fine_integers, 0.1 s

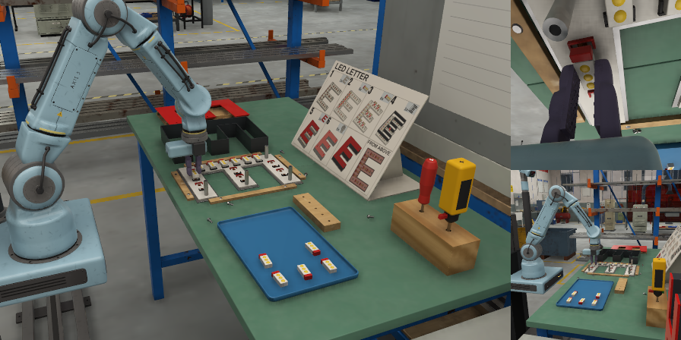R 467 82 32, 1 0 -100, 100 0 1, 14. Base. Camera 124 -1144 622, 35 83 -42, 92 -39 1
46741,8231,3201,22173,22217,145,1450,0,0,0

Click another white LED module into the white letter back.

46702,8138,2802,22176,22216,147,0,2,13,0
